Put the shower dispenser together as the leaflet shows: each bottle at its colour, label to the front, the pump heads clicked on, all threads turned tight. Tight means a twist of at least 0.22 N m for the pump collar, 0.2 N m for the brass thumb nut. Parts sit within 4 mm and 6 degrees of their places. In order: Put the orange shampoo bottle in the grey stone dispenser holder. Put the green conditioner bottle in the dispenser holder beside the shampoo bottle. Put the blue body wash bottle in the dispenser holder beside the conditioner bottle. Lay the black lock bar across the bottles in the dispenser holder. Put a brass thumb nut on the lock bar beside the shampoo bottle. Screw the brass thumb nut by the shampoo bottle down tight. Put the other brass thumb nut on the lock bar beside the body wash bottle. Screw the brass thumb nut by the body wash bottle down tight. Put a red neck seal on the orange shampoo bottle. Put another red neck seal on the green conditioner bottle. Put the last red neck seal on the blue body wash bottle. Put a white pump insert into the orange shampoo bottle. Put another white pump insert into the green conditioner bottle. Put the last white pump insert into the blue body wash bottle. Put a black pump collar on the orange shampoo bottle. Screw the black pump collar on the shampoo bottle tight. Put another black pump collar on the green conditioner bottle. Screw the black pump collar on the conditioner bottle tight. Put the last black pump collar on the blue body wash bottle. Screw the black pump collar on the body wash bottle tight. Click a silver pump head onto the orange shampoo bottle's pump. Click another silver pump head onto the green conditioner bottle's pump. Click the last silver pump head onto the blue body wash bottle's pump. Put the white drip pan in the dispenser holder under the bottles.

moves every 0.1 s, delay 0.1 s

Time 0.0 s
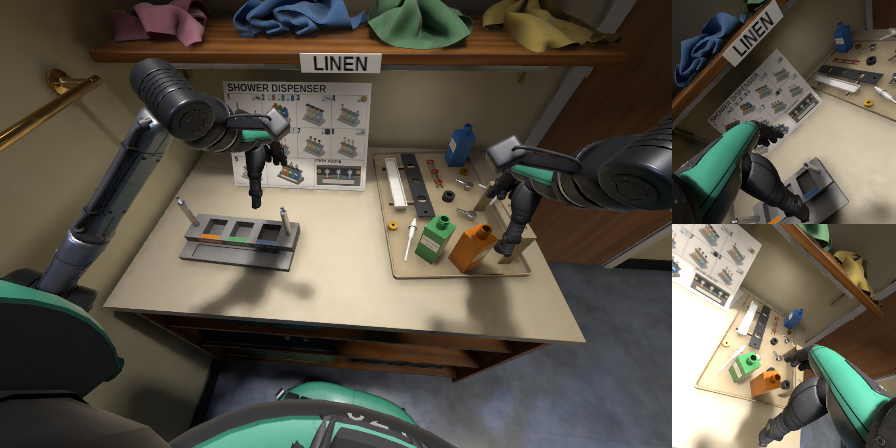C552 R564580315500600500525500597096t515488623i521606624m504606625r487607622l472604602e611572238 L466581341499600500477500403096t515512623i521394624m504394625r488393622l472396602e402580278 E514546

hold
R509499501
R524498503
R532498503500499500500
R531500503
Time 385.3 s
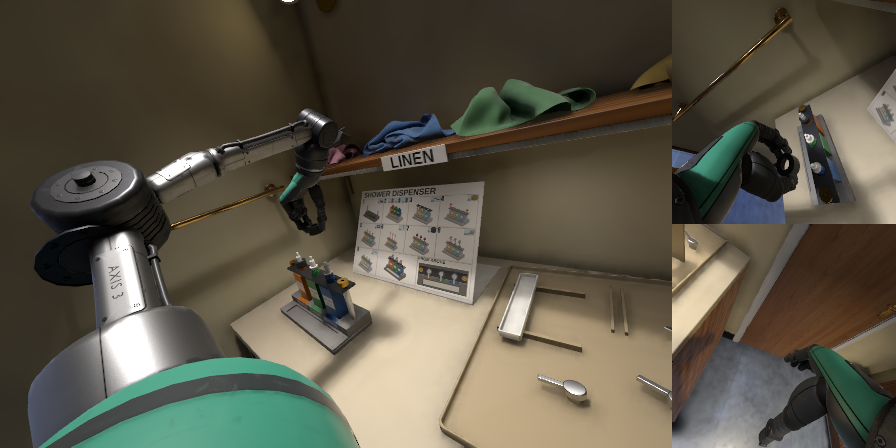C516 R592587208500600500592500540096t515488623i521606624m504606625r487607622l472604602e554583127 L473541400501600499583499445026t516474624i524433625m507432625r489458556l478458551e436501324 E567509

L473544534501493500500
L478539522
L485529513
L493516505
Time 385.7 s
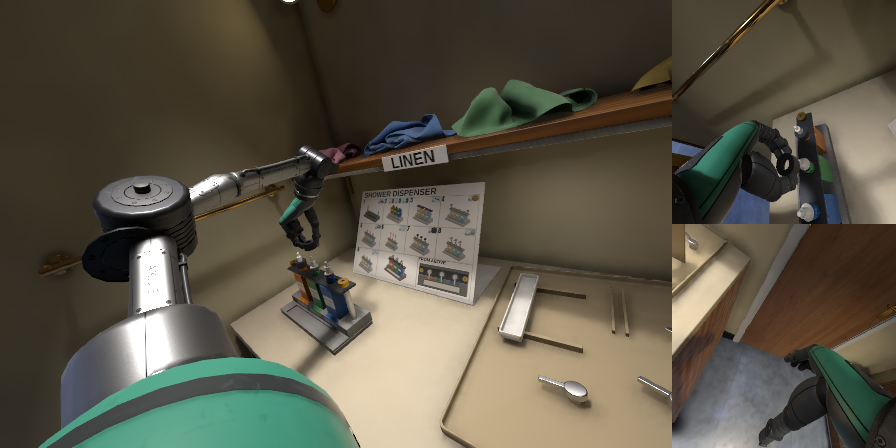C516 R592587208500600500592500540096t515488623i521606624m504606625r487607622l472604602e554583127 L463556412501600500588499452026t516474624i524433625m507432625r489458556l478458551e436508329 E567509

L498506501501500501500
L500501500
hold
hold
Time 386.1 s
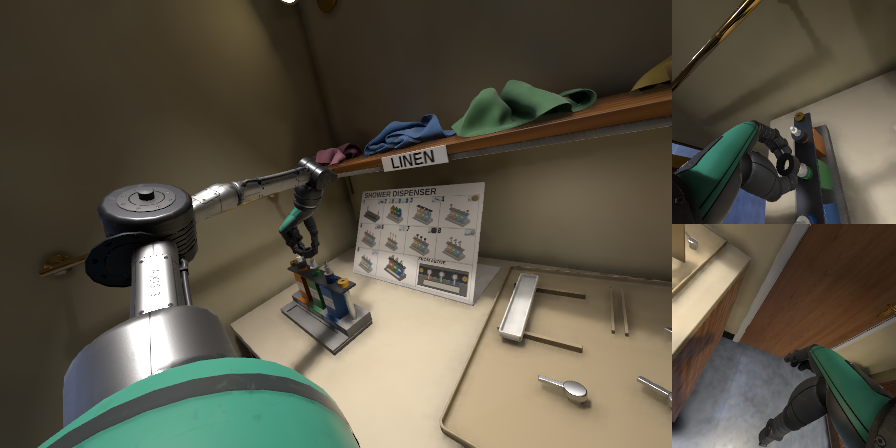C516 R592587208500600500592500540096t515488623i521606624m504606625r487607622l472604602e554583127 L462558413500600501587500452026t516474624i524433625m507432625r489458556l478458551e436508329 E567509

L500501500t501483495i499508498m499507498r500499500
L500502500
L500504500
L500505499
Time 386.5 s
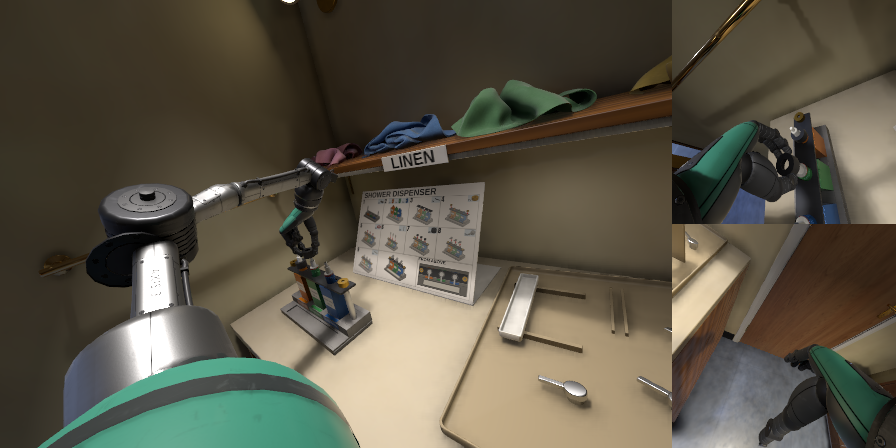C516 R592587208500600500592500540096t515488623i521606624m504606625r487607622l472604602e554583127 L462560413500600501587500452026t515473624i524432625m506431625r490457556l478458551e436509330 E567509

L500506499
L500505500
L501505500
L500506500
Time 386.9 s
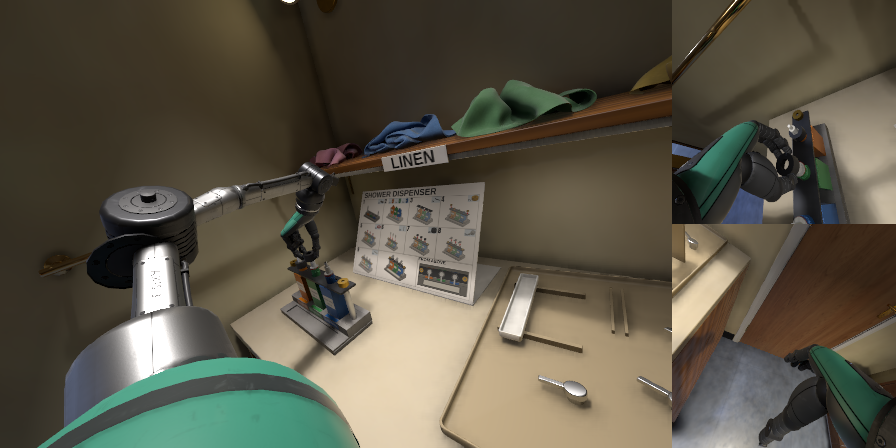C516 R592587208500600500592500540096t515488623i521606624m504606625r487607622l472604602e554583127 L462562413500600500587500452026t515473624i524432625m506431625r490457556l478458551e436509330 E567509

L500506500
L500506500
L500505500
L500506500
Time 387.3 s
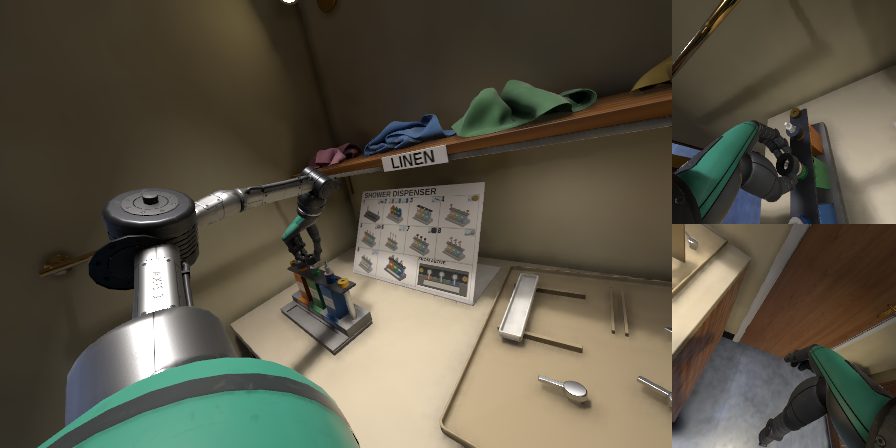C516 R592587208500600500592500540096t515488623i521606624m504606625r487607622l472604602e554583127 L463564413500600500587500451026t515473624i524432625m506431625r490457556l478458551e436510330 E567509

L499505500
L500506500
L500505500
L500506499
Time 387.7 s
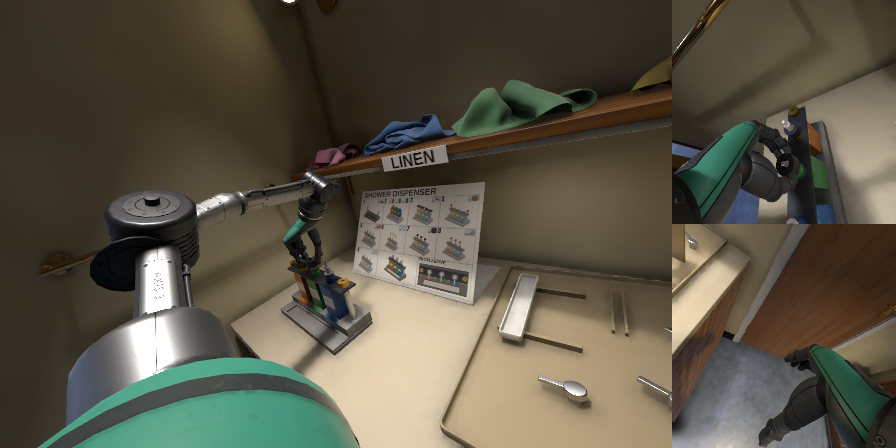C516 R592587208500600500592500540096t515488623i521606624m504606625r487607622l472604602e554583127 L462567413500600501587500451026t515473624i524432625m506431625r490457556l478458551e436511330 E567509

L500506499
L500506500
L500506500
L499504500
